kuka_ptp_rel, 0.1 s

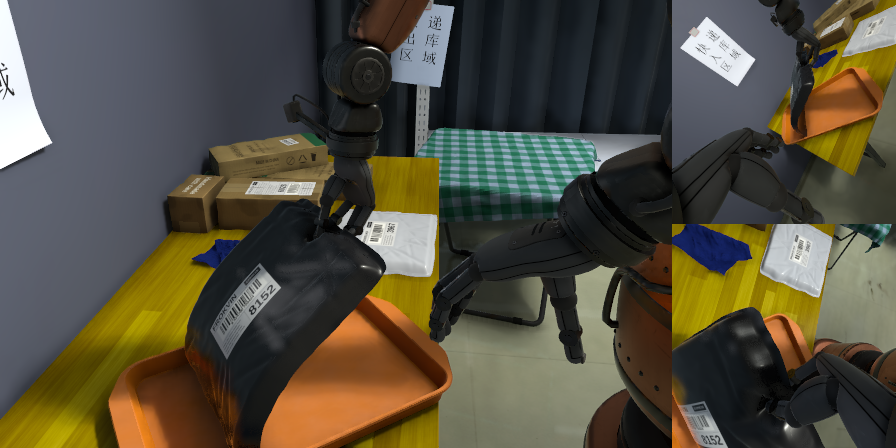R joints 6 50 -9 95 -18 28 156, 540 -246 228, 61 31 -73, -65 -33 -68, 0, tips 11 27 105, 19 38 104, 2 40 106, -11 38 102. L joints 12 39 13 118 -57 -1 4, 478 91 297, -1 -1 -100, -72 70 0, 81, tips 13 10 103, 18 -89 104, 3 -89 105, -11 -90 102. Torso joints 152. Camera 705 406 580, -24 -86 -45, -96 28 -3

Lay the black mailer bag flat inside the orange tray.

R: PTP_REL {A1 0.59, A2 1.93, A3 -1.03, A4 1.50, A5 2.33, A6 -4.62, A7 -1.93}
R: SET_index({index_x 0.3, index_y 0.8, index_z 1.0})
L: PTP_REL {A1 -0.08, A2 0.05, A3 -0.11, A4 -0.01, A5 0.01, A6 -0.08, A7 0.00}
